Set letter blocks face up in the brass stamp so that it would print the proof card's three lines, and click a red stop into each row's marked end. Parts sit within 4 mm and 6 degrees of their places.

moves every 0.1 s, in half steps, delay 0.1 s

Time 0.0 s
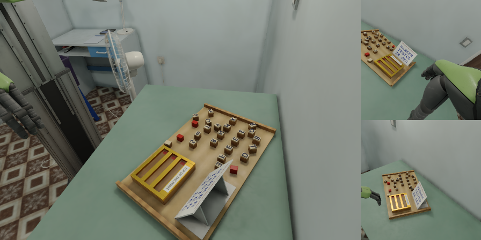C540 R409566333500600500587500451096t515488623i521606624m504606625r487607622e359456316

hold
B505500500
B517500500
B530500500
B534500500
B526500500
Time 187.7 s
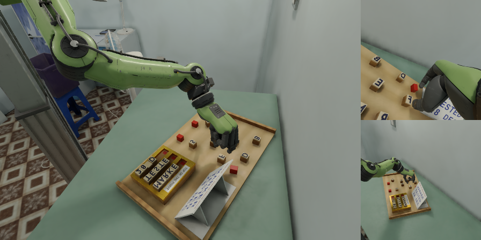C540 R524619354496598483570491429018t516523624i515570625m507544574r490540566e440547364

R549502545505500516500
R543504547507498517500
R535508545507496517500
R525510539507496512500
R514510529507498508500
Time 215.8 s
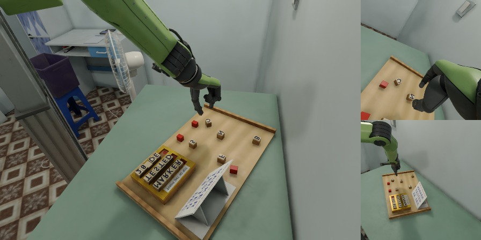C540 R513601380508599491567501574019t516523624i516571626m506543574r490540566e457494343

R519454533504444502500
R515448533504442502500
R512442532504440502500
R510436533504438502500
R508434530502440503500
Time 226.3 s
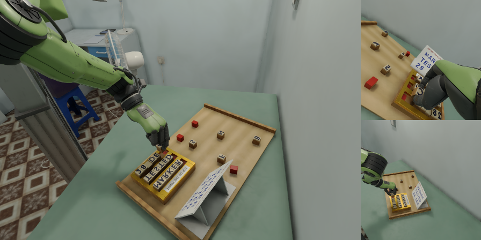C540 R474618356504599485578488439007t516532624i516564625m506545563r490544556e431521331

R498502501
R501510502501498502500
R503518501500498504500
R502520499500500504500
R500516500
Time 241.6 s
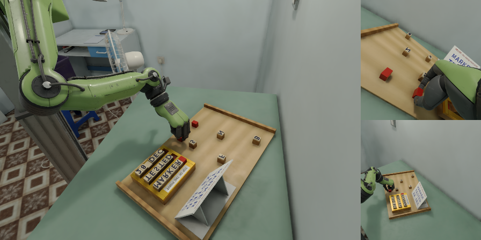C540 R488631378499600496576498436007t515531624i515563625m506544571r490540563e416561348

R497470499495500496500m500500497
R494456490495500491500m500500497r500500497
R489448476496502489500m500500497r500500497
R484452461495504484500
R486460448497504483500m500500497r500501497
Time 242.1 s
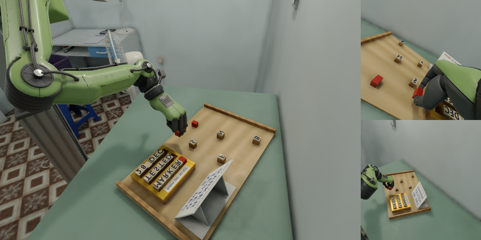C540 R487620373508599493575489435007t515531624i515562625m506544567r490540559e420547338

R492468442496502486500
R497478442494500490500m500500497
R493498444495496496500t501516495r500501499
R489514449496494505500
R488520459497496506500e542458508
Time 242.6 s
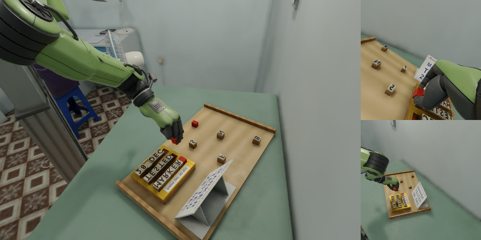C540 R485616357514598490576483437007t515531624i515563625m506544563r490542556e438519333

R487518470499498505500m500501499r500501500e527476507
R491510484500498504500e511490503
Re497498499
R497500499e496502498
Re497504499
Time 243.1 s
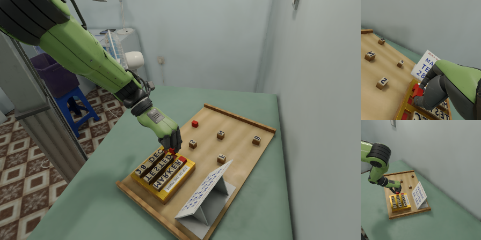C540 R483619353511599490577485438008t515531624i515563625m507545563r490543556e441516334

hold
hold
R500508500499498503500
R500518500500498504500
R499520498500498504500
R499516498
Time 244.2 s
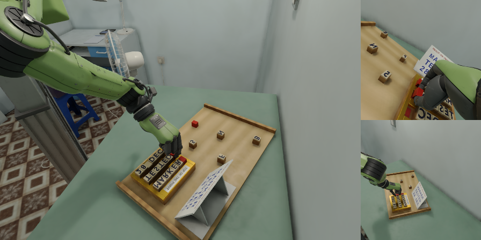C540 R483624353507599489578488439008t515531624i515563625m507545563r490543556e429527331

R496502505
R499502503
R501504502
R503504501
R503502501500500500500
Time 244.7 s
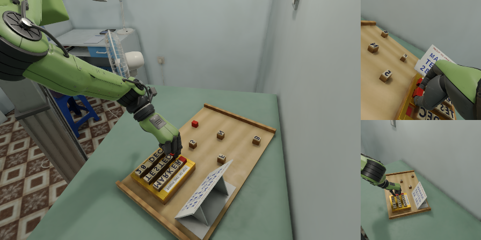C540 R483625353507599489578488439008t515531624i515563625m507545563r490543556e427529331

hold
hold
Rt501512497i502488496
Rt501504499i501496499
Rt500499500i500501500
Rt500498500i500502500
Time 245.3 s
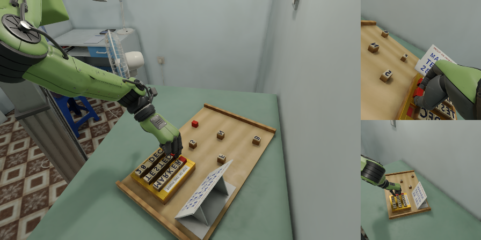C540 R483625354507599489578488439009t515531624i515564625m507545563r490543556e427529331

Rt500497500i500503500
Rt500497500
Rt500497500
Rt500497500
hold
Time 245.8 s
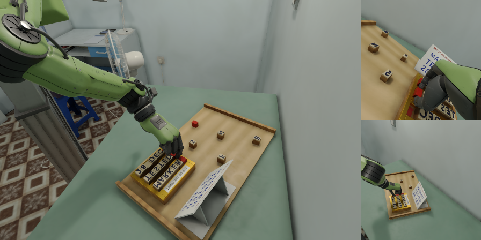C540 R483625353507599489578488439012t515529623i515567625m507545563r490543556e427529331

Rt500497501
hold
hold
R500492500
R500484500501500497500t500494501i500502500m500499502r500499501
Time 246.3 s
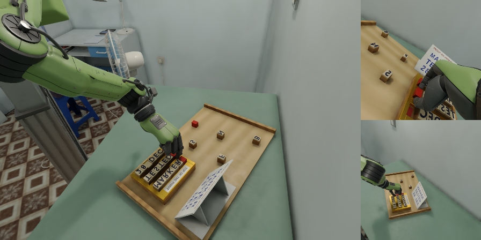C540 R483624353507599489578488439014t515527624i515567625m507545563r490543556e428528331

R502476499500498496500t500497500i500503500m500499505r500499505
R503474505498498497500m500499506r500497506
R510470529497498495500m500500506r500498506
R519470549496500493500m500500506r500499505
R530480568500500496500m500500505r500500504
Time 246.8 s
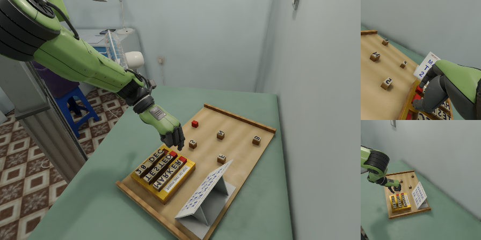C540 R486617359512599488578483440018t515524624i515570625m507544570r490540563e433524332

R539494579504498500500m500499504
R544506588506496506500m500500502
R548512590505496509500
R546514587506496510500
R538516577507494512500
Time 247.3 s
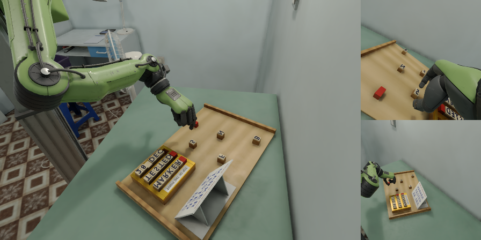C540 R496619382506600493580491441018t515524624i515570625m507544574r490540566e423559347

R529520562505494513500
R522520545504496511500
R512514525
R505504509501500502500
R500500500
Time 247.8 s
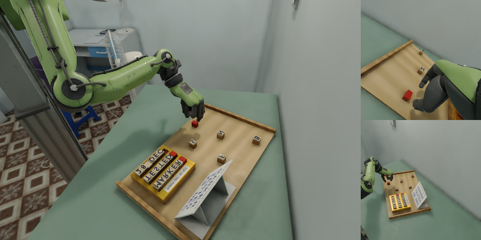C540 R501623393498600496582500443018t515524624i515570625m507544574r490540566e425570360

hold
hold
hold
R507512508504510502500
R510524513507516505500
R510528513506512503500
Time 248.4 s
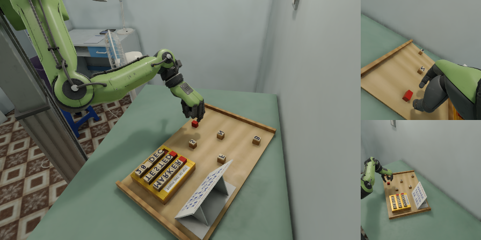C540 R502624394496600498579502439018t515524624i515570625m507544574r490540566e425572364

R506526506504504502500
R501520502
R500516500503500501500t500504500i499496500
R500512500i499495500
R501508502t500504500i500495500
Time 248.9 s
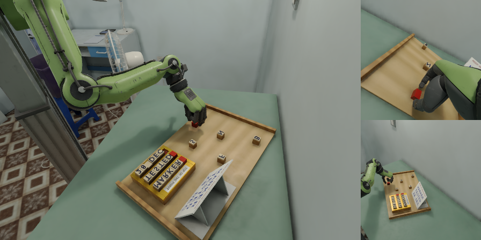C540 R502631395494600501577506436016t515525624i515569626m507544574r490540566e425574367

Rt500504500i500494500
Rt500504500i501495500
Rt500504500
Ri501495498
Rt501509497i501489496m500500498r500500498
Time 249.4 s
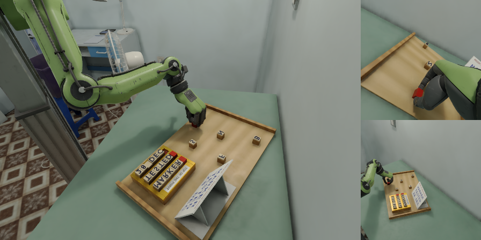C540 R503631395494600502577506436010t515529625i515564626m507544574r490540566e425574367

Rt502515495i503484494m500500497r500500497
R500498500t502517494i503484495
R498482501497500499500m500500497r500500497
R496464498496500498500m500500497r500500497
R481450488493500492500i502483494m500500497
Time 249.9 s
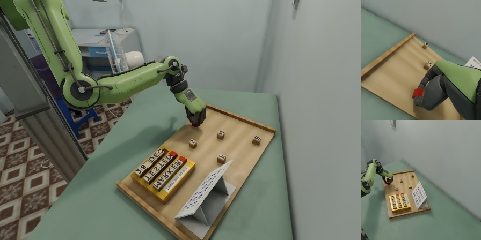C540 R502628395494600501577505436007t515531624i517562625m507544570r490540562e426573366

R463442473492500491500m500500497r500500497
R440446452490502487500
R423456434489502485500t502515496m500500497r500501497
R418470425491500489500
R424480424491498492500m500500497r500501498
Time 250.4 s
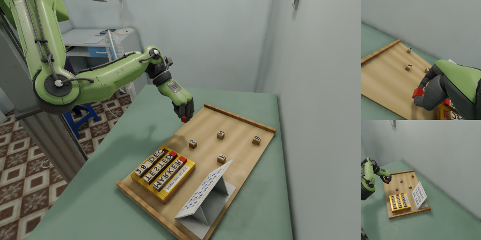C540 R489615382506600493576491436008t515531624i516562625m507544566r490541558e421553342

R443496425
R460510431496498498500
R475518441500498500500m500501498r500501499
R485522451502498503500
R492522463502498503500
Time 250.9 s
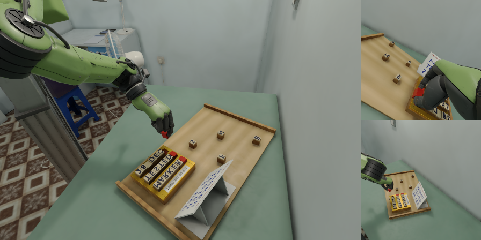C540 R477616364509599490578487438008t515531624i516562625m507545563r490542556e434522332

R497516474504500502500
R496510486
hold
hold
hold
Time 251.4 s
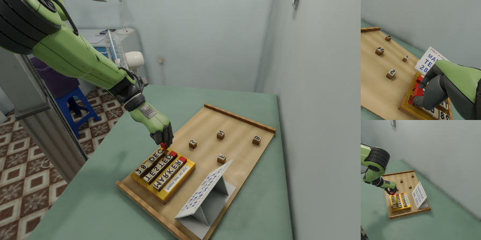C540 R477619359507599492578490438008t515531624i516562625m507545562r490542556e437518332

hold
R499508498501498502500t503516495r499501500
R499518498503496505500
R498520497
R498516497501500502500
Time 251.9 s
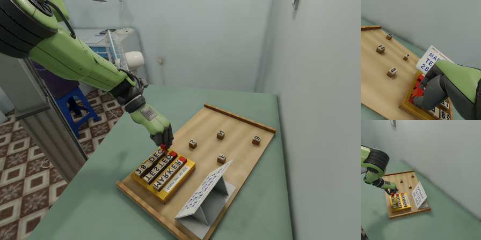C540 R476621359505600494579492440008t516531624i516562625m507545562r489543556e433521331

R500512500
R501508502500500500500
R499506503
R498504504500500500500
R496502505
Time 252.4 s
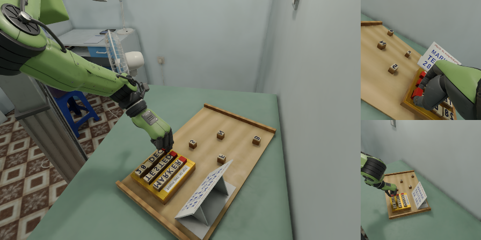C540 R476624359504600494579493439008t516531624i516562625m507545562r489543556e427526331

R494502506500500500500
R499502503
R501504502
R503504501
hold
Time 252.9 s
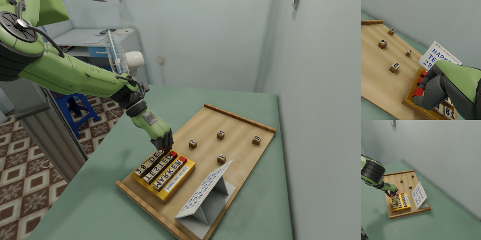C540 R476625359503600494579494439008t516531624i516562625m507545562r489543556e425529331

R502502499
hold
hold
hold
Rt501508498i501491498
R502500499500500500500t500499500i500499500
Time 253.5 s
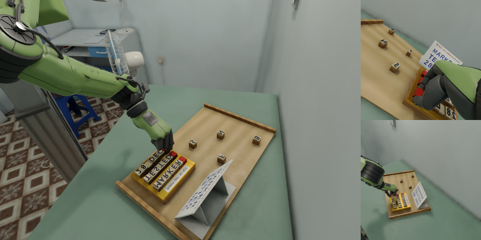C540 R476625359503600494579494439008t516531624i516562625m507545562r489543556e425529331

Rt500499500i500502500
R500500500t500498500i500503500
Rt500498500i500503500
Rt500498500i500502500
Rt500498500i500502500
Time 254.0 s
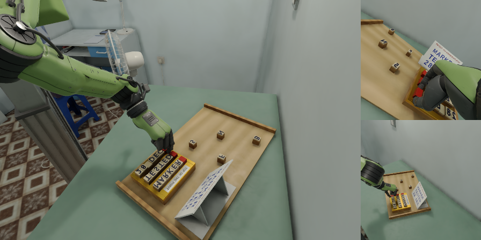C540 R476625359503600494579494439012t516528624i516565626m507545562r489543556e425529331

hold
Ri500503500
R500494500
R500484500499500498500t500501500
R498478501498502497500
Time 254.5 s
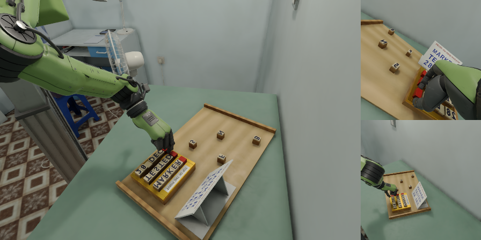C540 R476624359504600494579493439015t516527624i516567625m507545562r489543556e428526331

R496474500499506494500m500499502r500499502
R490472499497514490500t499499500i499500500m500499506r500499505
R488474500496520489500m500500507r501497507
R491484501498514492500m500500506r501498507
hold
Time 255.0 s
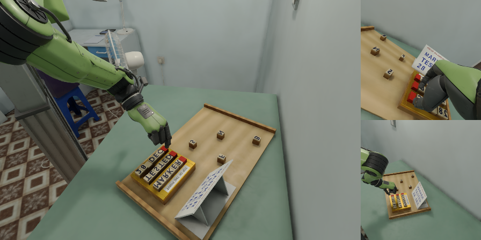C540 R475617359510599491571486431015t515527624i515568625m507544568r490541561e432522331

R500500500m499500502r500500503
Rm499500502
hold
Rt515504501i499511501m500498506r500500502
Rt539524492i500534497m499511535r500499516
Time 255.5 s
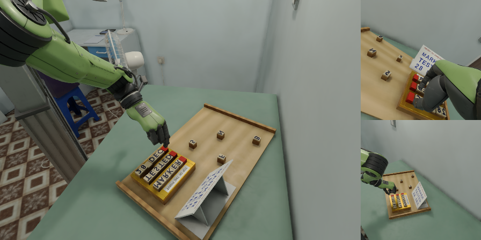C540 R474617359510599491571486431015t516526624i515568625m506544572r490540565e432522331

Rt550544477i506561483m497555554r497524548
Rt537558461i508558476m497600531r493576548
Rt504560455i509538479m500599497r493598520
Rt490539469i507518485m501561476r495584485
Rt488518487i504505495m501512492r499532485
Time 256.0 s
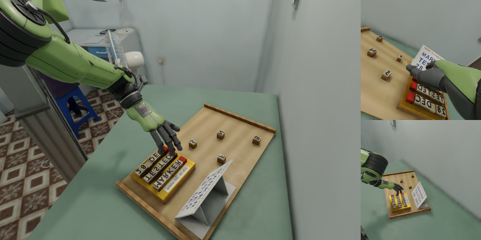C540 R474617359510599491571486431031t568593580i523636604m504642613r483621616e432522331

Rt496500502i499492508m500492506r500507494
Rt497486510i492460525m499456520r501476514
Rt489472513i491427526m500414501r504429510
Rt477460508i494422514m502408465r507406475
Rt467455496i499444501m503439451r506427449
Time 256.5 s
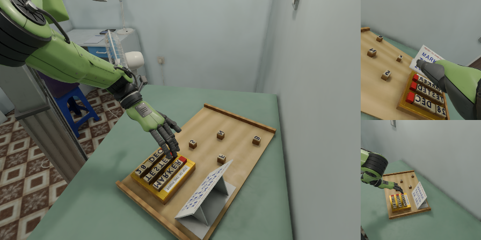C540 R474617359510599491571486431000t551584587i517589628m504583623r485592620e432522331

Rt476469493i501474496m502479465r504470452
Rt485481494
Rt494496497i501495499m500500495r500500494
R500502500500502500500t497497499i501496499
R500514500500506500500i500499500
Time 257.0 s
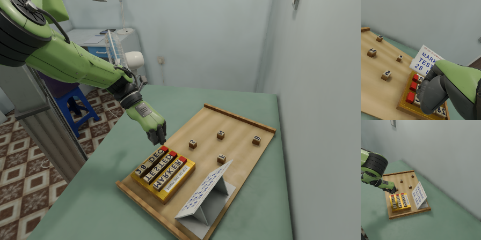C540 R474617359510599491571486431000t523546581i517549625m506544576r490540567e431523331

R500524500501508502500
R500522500503508501500t499499500
R501516502503504501500
R501512502501502502500
R501510502501502502500
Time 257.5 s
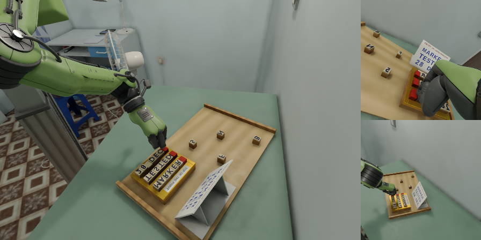C540 R475622359508599492567488427000t521544581i517548625m506544575r490540566e422533331

R498510501500504500500
R498512501501504502500
R500518500i500499500
R499520498504502502500
R499524498504504502500i501497499
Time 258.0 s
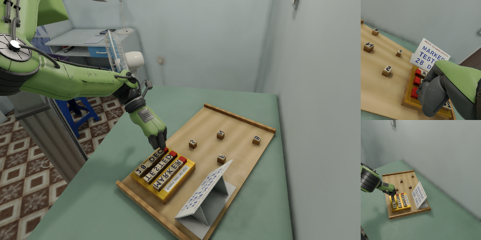C540 R474623359508599491565488425000t521544581i517551625m506544575r490540566e419536332

R500528496i501495498
Ri501494498
R501528495503500505500i501495498
Ri501492497
Ri502490497
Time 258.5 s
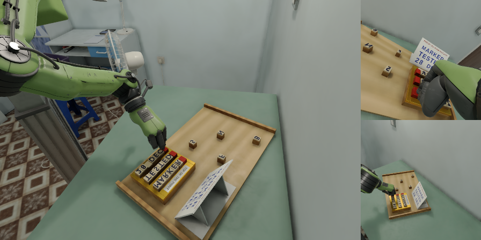C540 R474623360508599491563488423000t521544581i516552626m506544575r490540566e419537333

R500528496i502491497
R501522495503498505500i502491497
R501514495502496503500
R504506495501494502500
R503498498501494502500i501492497
